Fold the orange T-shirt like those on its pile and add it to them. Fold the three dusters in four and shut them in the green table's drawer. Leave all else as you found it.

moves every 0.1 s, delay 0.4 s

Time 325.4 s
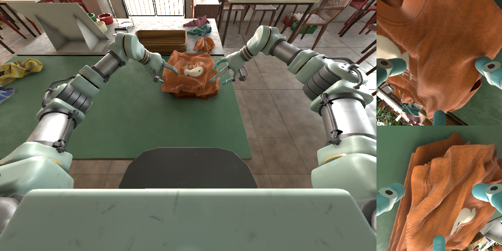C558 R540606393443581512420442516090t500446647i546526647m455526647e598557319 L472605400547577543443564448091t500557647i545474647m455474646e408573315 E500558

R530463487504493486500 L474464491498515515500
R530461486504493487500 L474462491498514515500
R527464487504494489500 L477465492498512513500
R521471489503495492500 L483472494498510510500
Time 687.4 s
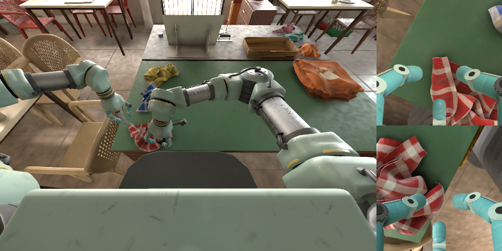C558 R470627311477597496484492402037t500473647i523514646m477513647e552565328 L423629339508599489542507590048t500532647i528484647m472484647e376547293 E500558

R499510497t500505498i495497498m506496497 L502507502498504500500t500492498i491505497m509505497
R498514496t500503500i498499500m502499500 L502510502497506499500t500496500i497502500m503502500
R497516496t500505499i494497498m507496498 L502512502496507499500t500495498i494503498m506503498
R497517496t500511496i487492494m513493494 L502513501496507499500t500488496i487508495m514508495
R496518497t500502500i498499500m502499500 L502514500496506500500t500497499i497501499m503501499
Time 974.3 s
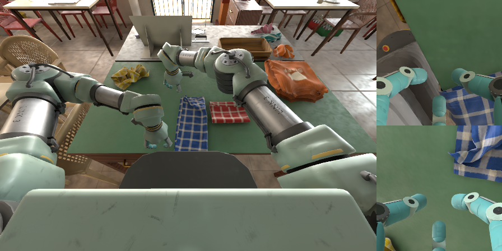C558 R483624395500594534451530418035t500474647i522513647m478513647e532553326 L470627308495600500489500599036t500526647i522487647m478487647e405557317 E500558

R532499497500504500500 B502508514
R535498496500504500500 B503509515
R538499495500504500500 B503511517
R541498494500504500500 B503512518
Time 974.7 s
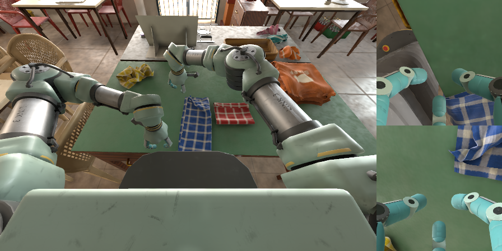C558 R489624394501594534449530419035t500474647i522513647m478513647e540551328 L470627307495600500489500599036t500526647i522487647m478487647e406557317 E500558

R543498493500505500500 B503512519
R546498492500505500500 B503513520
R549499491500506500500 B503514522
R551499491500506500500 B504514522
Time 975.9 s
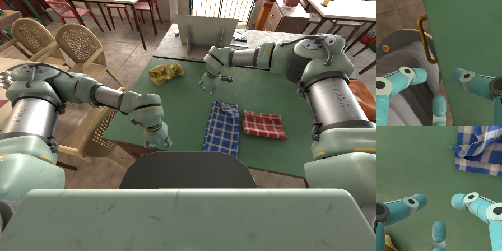C558 R533624389506594534436530429035t500474647i522513647m478513647e580545326 L470627307495600500489500599036t500526647i522487647m478487647e406557318 E500558

R555499480500506500500e540497478 B504516525
R554499479500506500500e538497477 B504515525
R552498479500506500500e536497476 B504515524
R551498478500506500500e534497475 B504515524
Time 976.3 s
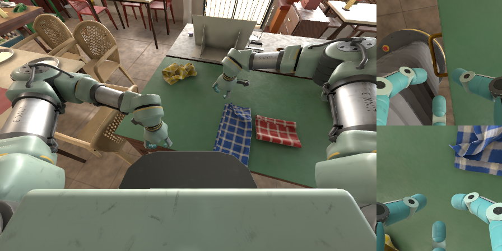C558 R552624384509594533431530434035t500474647i522513647m478513647e596543320 L470627307495600500489500599036t500526647i522487647m478487647e406557318 E500558

R550499478500506500500 B503515523
R547499478500506500500 B503514522
R545498478500506500500 B504514521
R543498478500506500500 B504513521
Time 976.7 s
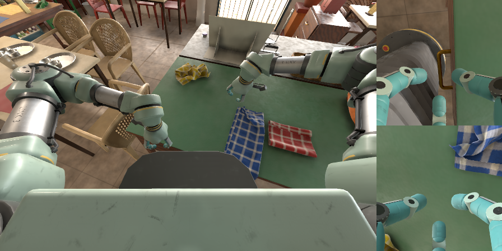C558 R569624378511594533426530439035t500474647i522513647m478513647e609542312 L470627308495600500489500599036t500526647i522487647m478487647e406557318 E500558

R541499479499505500500 B503512520
R538499480499505500500 B503512518
R535498480500505500500 B503511517
R532498481500504499500 B502510516
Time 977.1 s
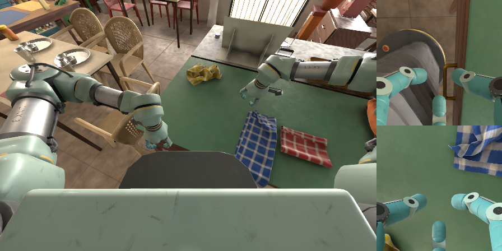C558 R585624372513594532422530444035t500474647i522513647m478513647e620541303 L470627308495600500489500599036t500526647i522487647m478487647e406557318 E500558

R529499483500504499500 B502509514
R527499484 B502508512
R523499485500503500500 B502507511
R519499487500503500500 B502506510
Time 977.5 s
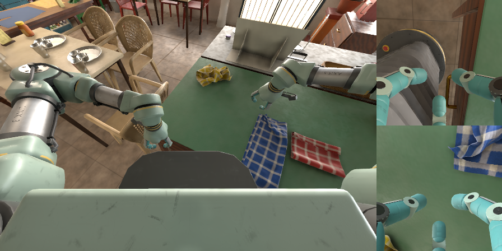C558 R597624365514594531419529449035t500474647i522513647m478513647e628542294 L470627308495600500489500599036t500526647i522487647m478487647e406557318 E500558

R516499489e506497490 B502505508
R512498491500502500500e504497493 B501504506
R509498493e503499495 B500503504
R506498494 B500502503
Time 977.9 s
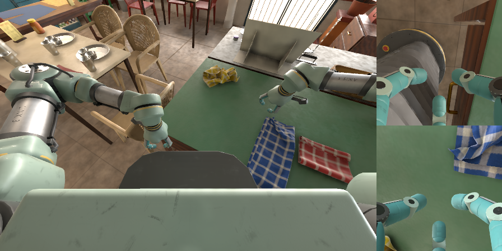C558 R606624361516594530418530452035t500474647i522513647m478513647e633542288 L470627308495600500489500599036t500526647i522487647m478487647e405557318 E500558

hold
hold
hold
hold
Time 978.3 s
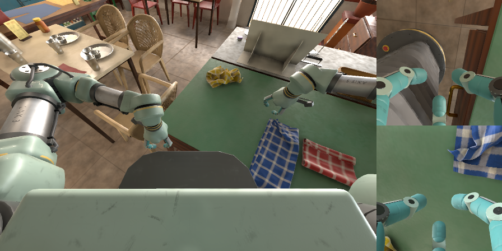C558 R610624358516594530417529453035t500474647i522513647m478513647e635542284 L470627308495600500489500599036t500526647i522487647m478487647e405557317 E500558

hold
Ri501500500
R498495500500502501500t500499500i501501500m499501500
R496492501500503502500t500496500i504502500m497502500
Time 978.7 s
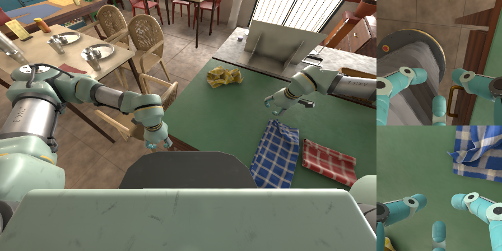C558 R611625358516594530417529453035t500474647i522513647m478513647e635543284 L470628308495600500489500599036t500526647i522487647m478487647e404557317 E500558

R493487503500506504500
R490483504500508505500t500497500m497502500
R488481506500510506500t500496500i503502500m496502500
R486481507500510507500i503502500m496502500
R485481508499510507500t500495500i504503500m496503500
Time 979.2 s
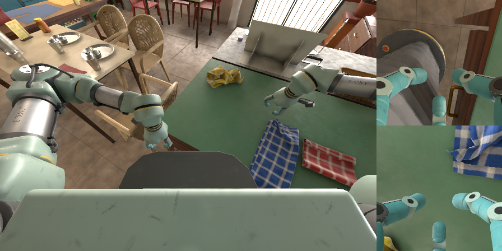C558 R610624358516594529415528455039t500472647i524514647m476514647e635542284 L470627308495600500489500599036t500526647i522487647m478487647e404557317 E500558

R483481509499510507500t500497500i503502500m497502500
R482482510499510507500t500495500i505502500m496503500
R481482511500511507500t500497500i503502500m497502500
R480483512500511507500t500495500i505503500m495503500
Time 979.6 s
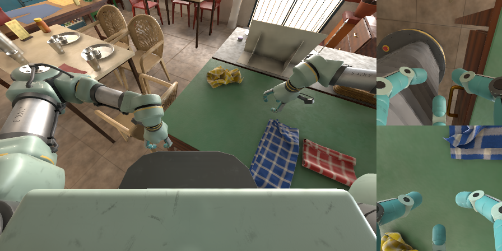C558 R607618360512595528409522464048t500468647i528516647m472516647e634541285 L470627308495600500489500599036t500526647i522487647m478487647e404557317 E500558

R478484513500511507500t500497500i503502500m497502500
R478485513500510507500t500495500i505503500m495503500
R477485514500510507500i503501500m497501500
R476485514500510507500t500494500i505503500m495503500
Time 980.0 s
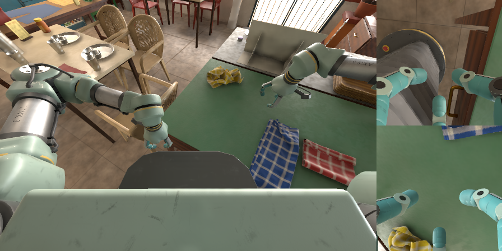C558 R600612364507596526404513477059t500462647i533519647m468519647e631539290 L470627308495600500489500599036t500526647i522487647m478487647e404557317 E500558

R475486515500510507500t500497500i503502500m497502500
R475487515500510506500t500495500i505503500m495503500
R474487516500511506500
R473488516499511505500t500494500i505503500m495503500e479494522
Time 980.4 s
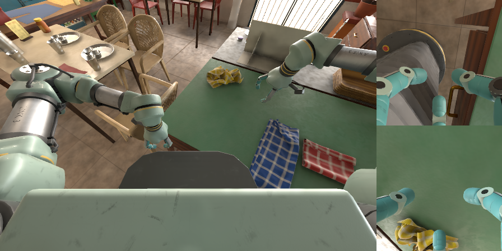C558 R594608368503597525401506487068t500458647i536521647m464521647e629538293 L470627308495600500489500599036t500526647i522487647m478487647e404557317 E500558

R472488518499512504500t500496500m497502500
R470488520499513503500t500494500i505503500m495503500
R468489522499513502500t500497500
R466489524499513502500t500495500i505503500m495503500
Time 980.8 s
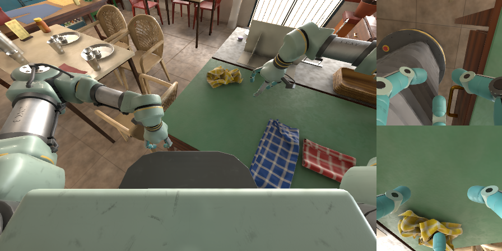C558 R586605374499597524400499498079t500453647i541524647m459524647e624537299 L470627308495600500489500599036t500526647i522487647m478487647e405557317 E500558

R465490526499513502500
R463490528499513503500t500494500i505503500m495503500
R462491529499513503500t500496500
R461491530499513503500t500495500i505502500m495503500
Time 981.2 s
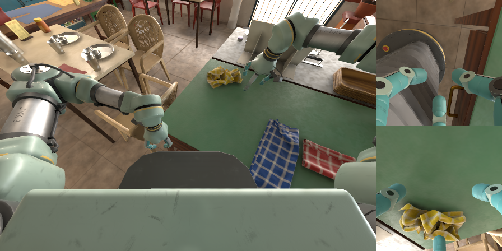C558 R576601380499597523401496513090t500447647i546527647m454527647e616535306 L470628308495600500489500599036t500526647i522487647m478487647e405557317 E500558

R461492530500513502500
R465493527500512502500t500496500i503502500m496502500
R472494521500509501500
R483496512
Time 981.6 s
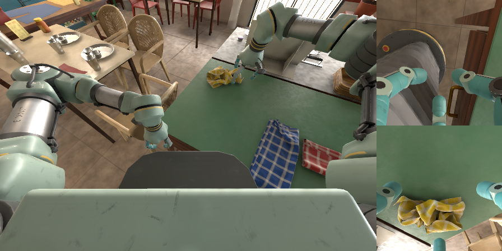C558 R565599390499598521404493527101t500441647i551529647m450529647e603534315 L470628308495600500489500599036t500526647i522487647m478487647e405557317 E500558

R492497505
hold
hold
hold
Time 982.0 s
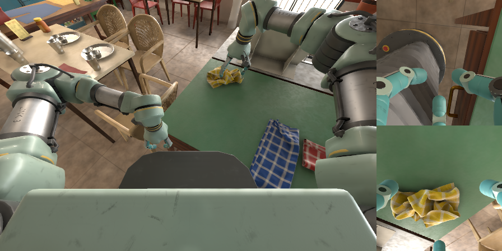C558 R554597398500598521408492539109t500437647i554531647m446532647e588535323 L470628307495600500489500599036t500526647i522487647m478487647e405557317 E500558

hold
hold
hold
R498499499
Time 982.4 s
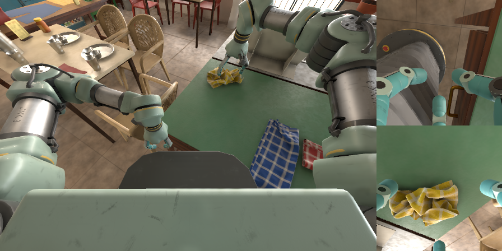C558 R553597399500598521409491540109t500437647i554531647m445532647e585535324 L470628307495600500489500599036t500526647i522487647m478487647e405557317 E500558

hold
hold
hold
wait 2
R503498497500501500500 L502499499 B500500501
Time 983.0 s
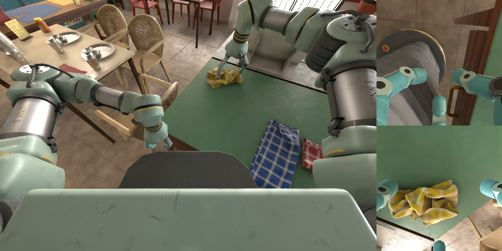C558 R552597400500598521409491540109t500437647i554531647m445532647e585535324 L470628307495600500489500599036t500526647i522487647m478487647e405557317 E500558

R506498496 L503499499500501500500 B500501504
R511498494500502500500 L506499500500502500500 B501502507
R515499493500502500500 L508499500 B501502510
R519499491500503500500 L510499501500503500500 B502502512
R524499489500504500500 L513499500500504500500 B502503514
R529498487500505500500 L516499500500504500500 B502503516
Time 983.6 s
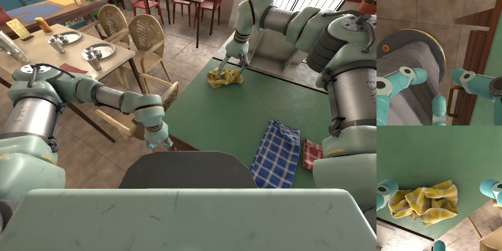C558 R553597399500598521409491541109t500437647i554531647m445532647e585535324 L470628308495600500490500599036t500526647i522487647m478487647e405557318 E500558

R532499486500505500500 L518499500500505500500 B502504519
R534498484500505500500 L519499500500505500500 B502504521
R536499482500505500500 L520499500500506500500 B502505522
R537498481500506500500 L521499500500506500500 B503504522
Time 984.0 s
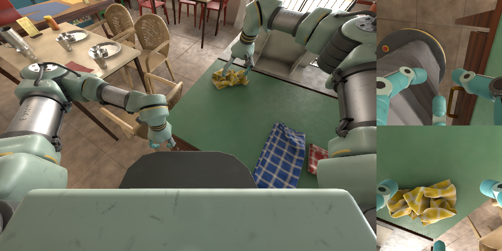C558 R560597397501598521411491544109t500437647i554531647m445532647e591534321 L474628308495600500493500600036t500526647i522487647m478487647e409557319 E500558

R539498479500506500500 L523498499500506500500 B503505523
R540498479500506500500 L524499499500506499500 B503505524
R540499477500506500500 L523499498501506499500 B503505524
R538498477500506500500 L522499497501506499500 B503504523
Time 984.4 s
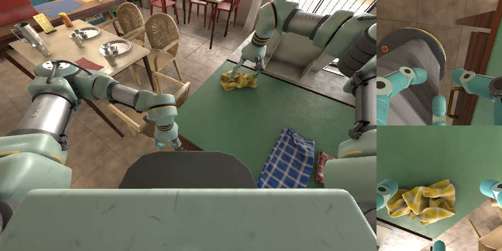C558 R573597391502598521414491550109t500437647i554531647m445532647e603534316 L481628309495600500500500600036t500526647i522487647m478487647e417557323 E500558

R537499477500506500500 L522499497500506500500 B502504523
R536499477500506500500 L522499498500505500500 B502505522
R533498477500506500500 L520498497500505500500 B502505521
R530498479500505499500 L518499497500505500500 B502504519
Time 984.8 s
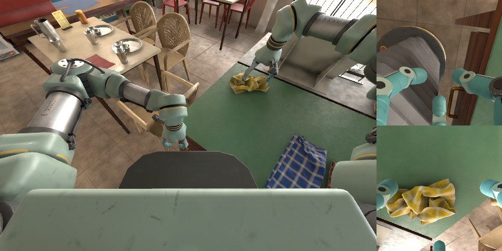C558 R584597386503598521417491555109t500437647i554531647m445532647e612534309 L488628308495600500506500600036t500526647i522487647m478487647e424558325 E500558

R526498481500504499500 L516499497500505500500 B502503517
R524499482500504500500 L515499497500504500500 B502503515
R521498484500504500500e511498486 L513499497500504500500 B502502513
R517498486 L510499497 B501502510
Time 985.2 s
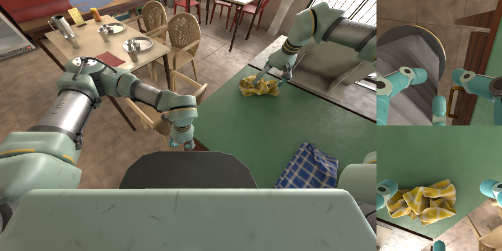C558 R596597379504598521421491560109t500437647i554531647m445532647e620534301 L495628308495600501512500599036t500526647i522487647m478487647e432558327 E500558

R512498490500502500500 L507499498500502499500 B501501507
R507498492 L504498498 B501501505
R503498495
hold
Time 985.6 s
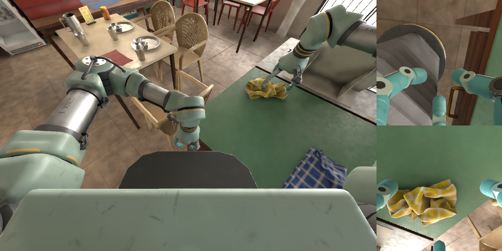C558 R604597374506598520424491564109t500437647i554531647m445532647e626534295 L500628308495600501517500599036t500526647i522487647m478487647e437558327 E500558

hold
hold
hold
L499499499
